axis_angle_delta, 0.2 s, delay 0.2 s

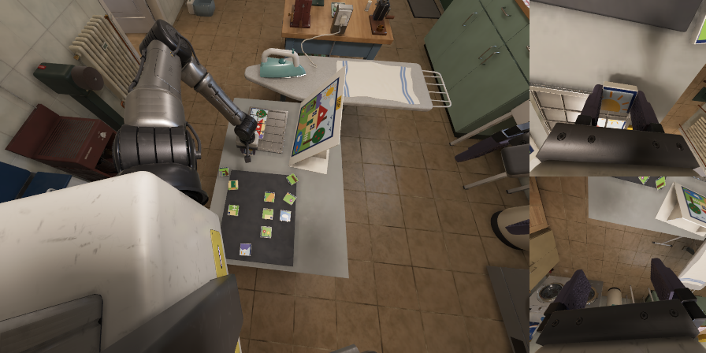R 499 43 589, 0 0 -100, 0 100 0, 94. L 212 494 60, -2 1 -100, -92 38 2, 45. Base. Head 75 69. Camera 175 54 813, 9 35 -93, 97 -26 0

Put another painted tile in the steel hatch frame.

right position: 0.0 0.0 0.0
left position: 1.0 7.0 -1.1; rotation: 0.43 0.35 -0.83 1.0; gripper: 3.6
base: 0.0 0.0 0.0
head: 0.0 -0.1
